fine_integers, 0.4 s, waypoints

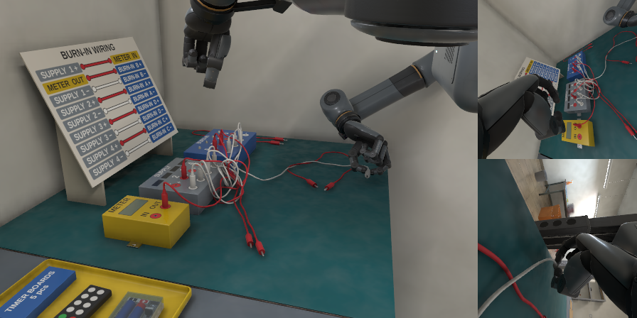R 219 -240 31, 4 71 -70, -96 22 18, 0, tips 17 35 107, 25 58 109, 6 44 65, -13 41 58. L 502 99 293, 17 -1 -99, -48 87 -9, 7, tips 17 -30 108, 25 -63 109, 6 -44 75, -13 -40 66. Base. Camera 252 762 424, 26 -90 -35, -96 -28 0
21879,-24009,3064,-14922,20288,8133,0,1690,3537,10685,2491,5762,10865,560,4407,6511,-1336,4097,5796,50190,9925,29277,-7456,28837,-750,720,1739,-2990,10787,2542,-6311,10908,560,-4410,7503,-1311,-4026,6648,0,0,0

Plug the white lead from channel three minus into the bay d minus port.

24495,-24193,4978,-15512,18060,6801,3,1881,4537,10281,2391,4761,10363,560,4505,6359,-1335,4191,5701,50193,9923,29269,-7455,28837,-751,748,1731,-2985,10787,2570,-6337,10901,560,-4394,7474,-1325,-4062,6643,1,0,-3
